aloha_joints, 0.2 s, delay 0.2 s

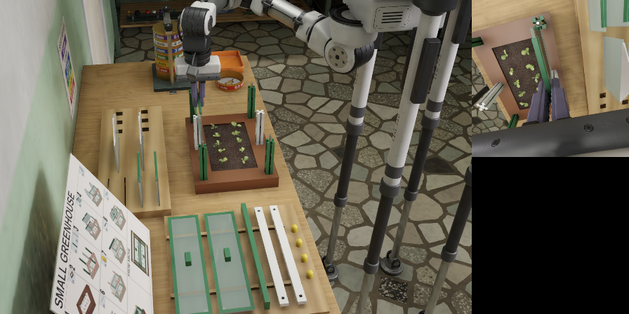R joints 52 102 -77 116 106 -96 -23, 659 56 230, 1 0 -100, 100 -2 1, 5. Torso joints 640. Base. Camera 779 1312 1013, -14 -78 -61, -99 17 1
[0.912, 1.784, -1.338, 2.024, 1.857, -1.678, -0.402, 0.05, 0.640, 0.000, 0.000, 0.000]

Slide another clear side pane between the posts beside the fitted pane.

[0.916, 1.728, -1.438, 2.069, 1.764, -1.609, -0.389, 0.00, 0.639, 0.000, 0.000, 0.000]
